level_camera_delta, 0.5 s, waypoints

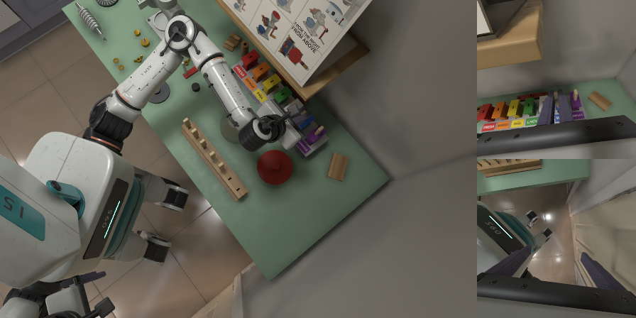R -286 735 -159, 0 100 0, 37 0 -93, 128. L 195 856 340, 60 65 47, 61 1 -79, 9. Camera 1063, 0 97 23, 100 0 0

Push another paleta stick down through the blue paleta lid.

R500500500500500500500 L532501524500500499497
